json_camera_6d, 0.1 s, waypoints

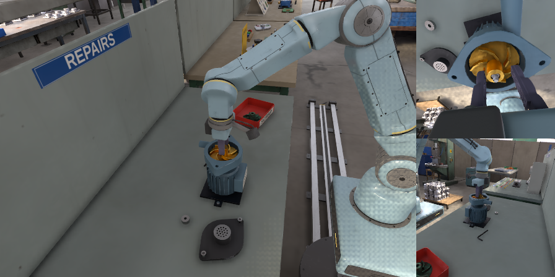R 41 32 738, 6 80 60, 29 -59 76, 39. Camera 648, -6 -79 -61
{"arm": {"position": [0.041, 0.032, 0.738], "rotation": [-0.955, -0.131, 0.264, 0.290, -0.587, 0.756], "gripper": 0.039}}

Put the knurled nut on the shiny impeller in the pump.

{"arm": {"position": [0.033, 0.008, 0.711], "rotation": [-0.956, -0.132, 0.263, 0.290, -0.588, 0.755], "gripper": 0.039}}
